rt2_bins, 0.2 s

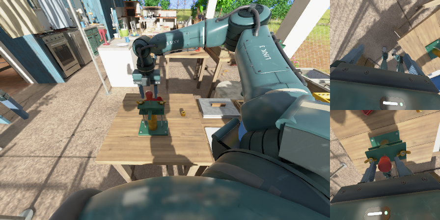R 494 -235 259, 0 0 -100, -59 -81 0, 52. L 541 232 329, 0 0 -100, 0 -100 0, 110. Base. Head -35 43. Camera 97 -48 573, 59 -42 -69, -58 -82 0

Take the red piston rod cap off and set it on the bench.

0 128 128 128 128 128 128 227 128 128 128 128 128 128 0 128 128 128 128 128
